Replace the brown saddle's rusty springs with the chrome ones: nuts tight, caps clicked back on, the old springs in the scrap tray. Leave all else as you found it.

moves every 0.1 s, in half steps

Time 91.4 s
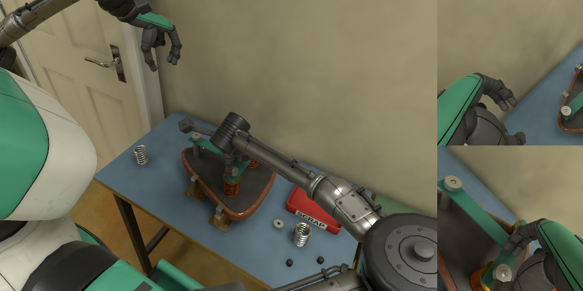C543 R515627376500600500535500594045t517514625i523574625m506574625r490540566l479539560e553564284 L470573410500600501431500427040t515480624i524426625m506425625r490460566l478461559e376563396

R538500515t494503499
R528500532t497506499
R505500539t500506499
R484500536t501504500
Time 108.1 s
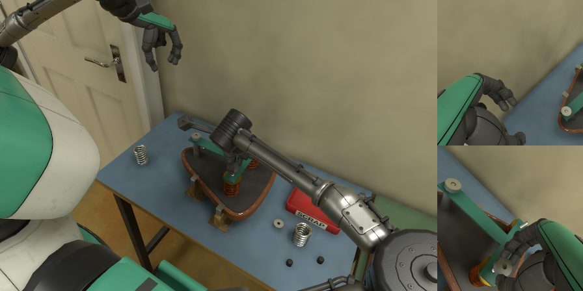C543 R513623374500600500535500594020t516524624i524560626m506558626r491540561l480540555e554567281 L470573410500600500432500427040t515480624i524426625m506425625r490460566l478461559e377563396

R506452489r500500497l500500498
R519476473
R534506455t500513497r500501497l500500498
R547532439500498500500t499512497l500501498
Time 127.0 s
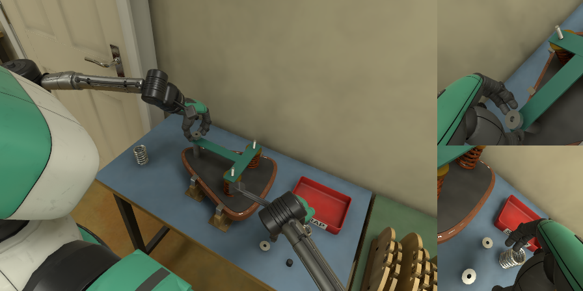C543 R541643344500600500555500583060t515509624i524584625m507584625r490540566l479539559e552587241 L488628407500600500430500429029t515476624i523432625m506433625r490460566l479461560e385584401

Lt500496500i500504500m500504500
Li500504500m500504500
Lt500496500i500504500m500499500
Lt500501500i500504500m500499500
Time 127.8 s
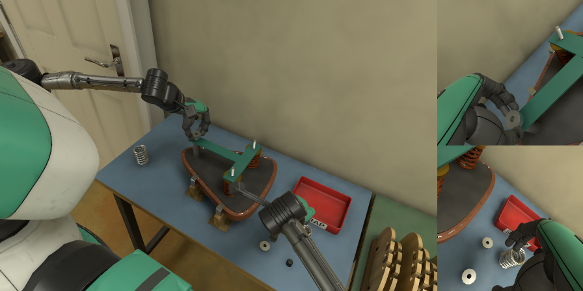C543 R541643344500600500555500583060t515509624i524584625m507584625r490540566l479539559e552587241 L488627407500600500430500429021t515472624i523436625m506436625r490460564l479461557e385584401

L496464501500498500500t501490498i499505499m500505499r500500497l501499497
L489460504500496500500m500506498
L477474511500496500500t501489497i500506498r500500497e480484497
L460502520500494500500r500500497l500500498
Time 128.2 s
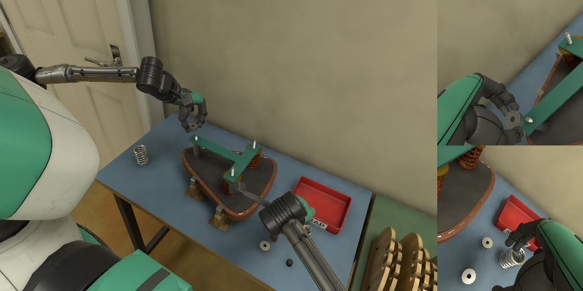C543 R541643344500600500555500583060t515509624i524584625m507584625r490540566l479539559e552587241 L486621408500600500431500427020t515472624i523436625m506436625r490460561l479460555e384581401

L448534527500492500500l500500498
L441562530500490500500
L440578532500488500500m500506498r500499498l500499498
L443586529500488500500
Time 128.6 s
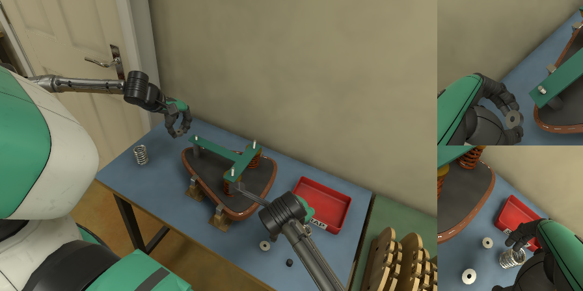C543 R541643344500600500555500583060t515509624i524584625m507584625r490540566l479539559e552587241 L473634416500600500438500422020t515471624i524436625m506436625r490460558l479460552e372586399

L452590525500488500500
L457594521500488500500r499499499l500499499e472524489
L466596518500488500500
L475594514500488500500t501488497m499507497r500499499
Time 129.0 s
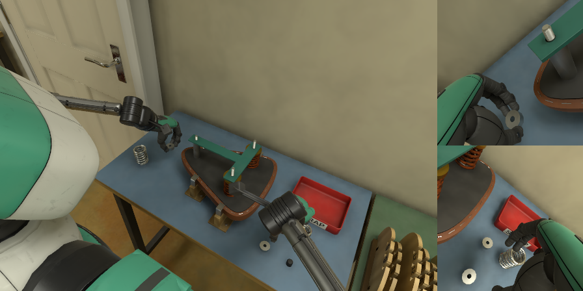C543 R541643344500600500555500583060t515509624i524584625m507584625r490540566l479539559e552587241 L465652420500600500444500417020t515471624i524436625m507436625r490459557l478458551e366592397

L484582508500490500500t501489497r500498499
L493562503t501488497i498506499
L497542499t501486496i498507498m500507497
L499528498t501489497i499505499m500506498
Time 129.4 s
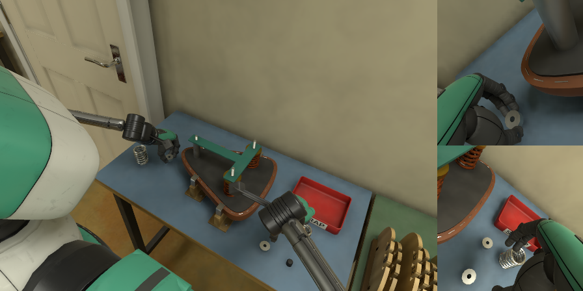C543 R541643344500600500555500583060t515509624i524584625m507584625r490540566l479539559e552587241 L463667421500600500448500415020t515471624i523437625m506437625r490457556l478458551e366598396

L500516500
hold
hold
hold
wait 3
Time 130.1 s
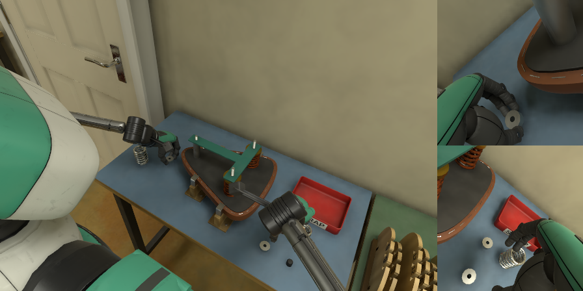C543 R541643344500600500555500583060t515509624i524584625m507584625r490540566l479539559e552587241 L463668421500600500447500415020t516471624i524437625m506437625r490457556l478458551e366599396

L501500502
hold
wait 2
Lt500494499i499503499m500503499
L500498500t499500500i500501500m500501500
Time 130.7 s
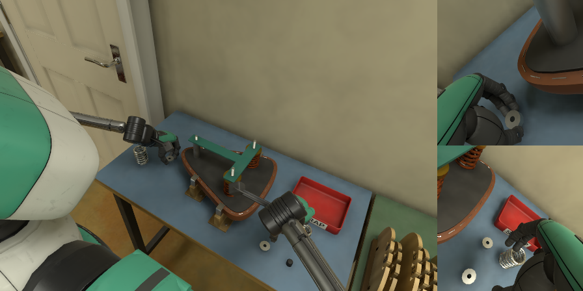C543 R541643344500600500555500583060t515509624i524584625m507584625r490540566l479539559e552587241 L463668421500600500447500415020t516471624i524437625m506437625r490457556l478458551e366599396

L500496500t500501500i500499500m500499500
L500494500t500501500i500498500m500498500
L500480500t500501500i500497500m500497500
L499460498t500502500i500497500m500497500
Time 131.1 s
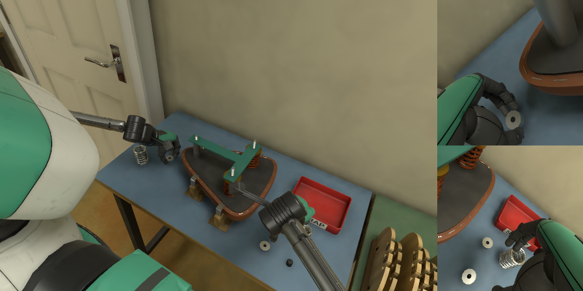C543 R541643344500600500555500583060t515509624i524584625m507584625r490540566l479539559e552587241 L463667421500600500448500415024t515474624i524435625m506435625r490457556l478458551e366598396

L503432497t500508500i500492500m500491500r500501504l500501503e497470503
L510410494t500507500e502462506
L523396487t500505500i500494500r500502507l501502506
L533396481m501498500
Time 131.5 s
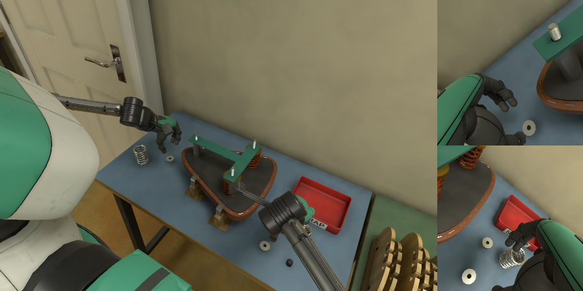C543 R541643344500600500555500583060t515509624i524584625m507584625r490540566l479539559e552587241 L465652420501600500448500415038t515480624i524427625m506427625r490458559l478459554e366592397

L547402471r500500503l500500503
L558408467r500500502l500500502
L568416460r500500502l500500502e577464515
L575426456e586462511
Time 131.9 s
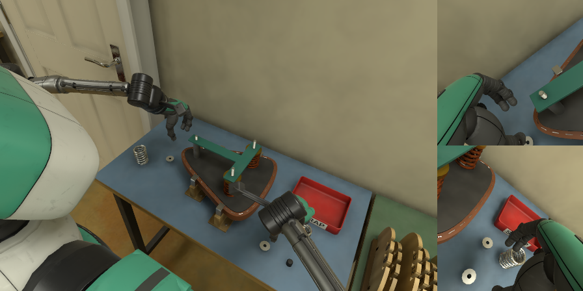C543 R541643344500600500555500583060t515509624i524584625m507584625r490540566l479539559e552587241 L477630413500600500448500415040t515481624i524426625m507426625r490459564l478460558e378585400

L582436451r500500502e593466507
L587448449r500501501e599472500
L593460446e600476493
L595472446e604482485
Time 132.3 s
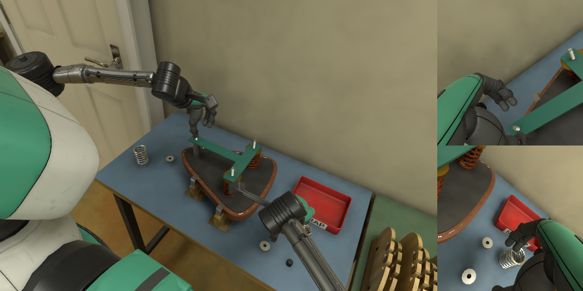C543 R541643344500600500555500583060t515509624i524584625m507584625r490540566l479539559e552587241 L495618402500600500447500415040t515481624i524426625m507426625r490460566l479460559e398579400

L589494448e595492480
L577512455e582502479
L550526470e550508485
L525530486
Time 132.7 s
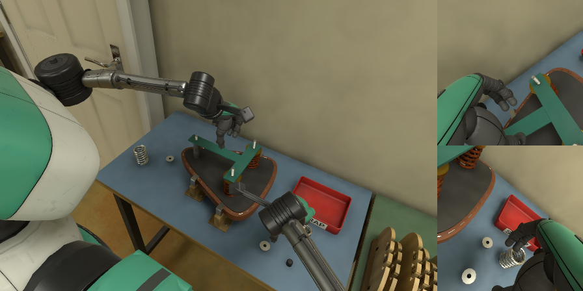C543 R541643344500600500555500583060t515509624i524584625m507584625r490540566l479539559e552587241 L511620393499600500447500415040t515481624i524426625m507426625r490460566l479460559e415579396

L507518497
hold
L499500498500502500500
hold
